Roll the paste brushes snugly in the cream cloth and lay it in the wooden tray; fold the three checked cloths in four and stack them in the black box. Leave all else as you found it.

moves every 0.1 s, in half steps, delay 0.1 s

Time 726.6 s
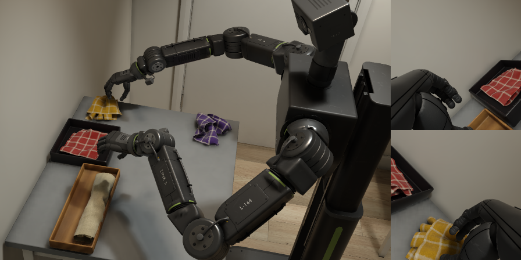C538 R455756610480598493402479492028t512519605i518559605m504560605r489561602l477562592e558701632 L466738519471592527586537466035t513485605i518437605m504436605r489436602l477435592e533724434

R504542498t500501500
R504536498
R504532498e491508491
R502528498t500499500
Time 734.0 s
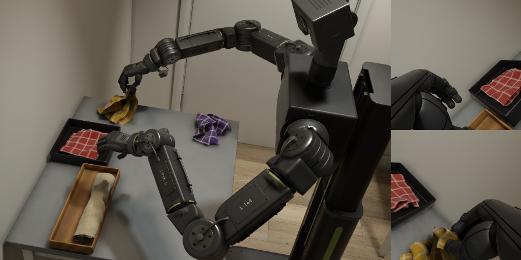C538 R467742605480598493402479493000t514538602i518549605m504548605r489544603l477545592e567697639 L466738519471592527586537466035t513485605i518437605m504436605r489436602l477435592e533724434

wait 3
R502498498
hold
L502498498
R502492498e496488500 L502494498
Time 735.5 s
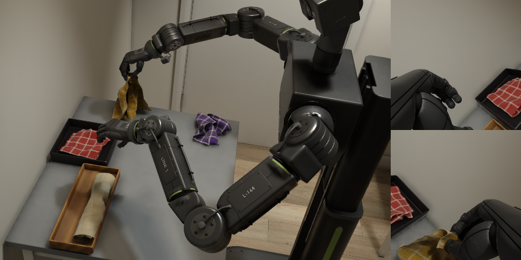C538 R467727604480598493402479493000t514538602i518549605m504548605r489544603l477545592e568684640 L466725519471592527586537466035t513485605i518437605m504436605r489436602l477435592e532714434

R502440498e496444498 L502440500e498442502
R502440498e496444498 L502440500e498442502
R502442498e496444498 L502442498e500444502
R502440498e496444498 L502442498e500444502
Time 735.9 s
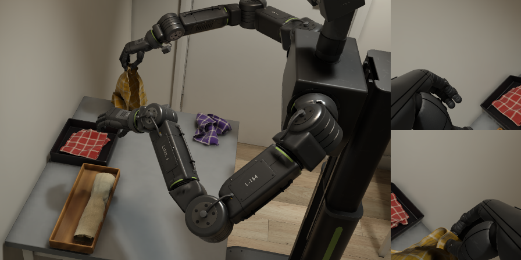C538 R467718604480598493402480493000t514538602i518549605m504548605r489544603l477545592e568675640 L466716519471592527586537466035t513485605i518437605m504436605r489436602l477435592e532705434

R502440498e496444498 L502442498e500442502
R502438498e496442498 L502440498e498440502
R502442498e496442498 L502442498e500442502
R502442498e496442498 L502442498e500442502
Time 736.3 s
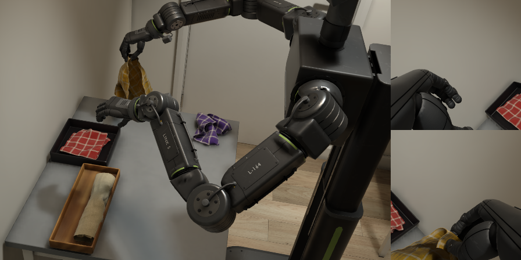C538 R467709604480598493402480493000t514538602i518549605m504548605r489544603l477545592e568666640 L466707519471592527586537466035t513485605i518437605m504436605r489436602l477435592e532696434

R502438498e496442498 L502440498e500440502
R502436498e496440498 L502436498e498438502
R502436498e496440498 L502436498e498438502
R502438498e496440498 L502440498e498440502
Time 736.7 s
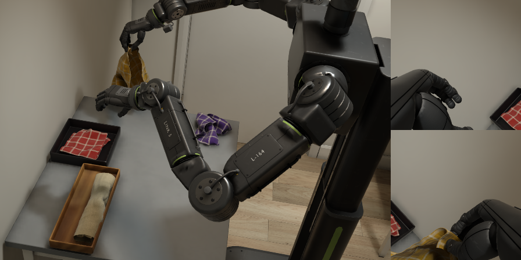C538 R467700604480598493402480493000t514538602i518549605m504548605r489544603l477545592e568657640 L466697519471592527586537466035t513485605i518437605m504436605r489436602l477435592e532686434

R502442498e496442498 L502442498e500442502
R502442498e496442498 L502442498e500442502
R502444498e496444498 L502444498e500442502
R504452498e496446498 L502452498e502446502
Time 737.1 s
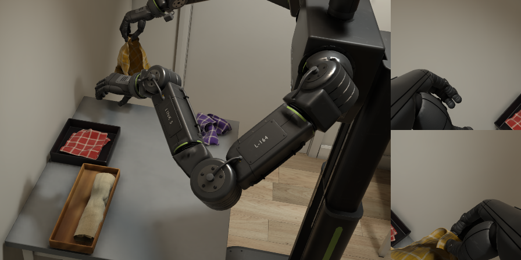C538 R467692604480598493402479493000t514538602i518549605m504548605r489544603l477545592e568647640 L466689519471592527586537466035t513485605i518437605m504436605r489436602l477435592e532677434

R504464498e496460498 L502464498e502458502
R504478498 L502478498e502474502
R502488498 Le500488502
hold
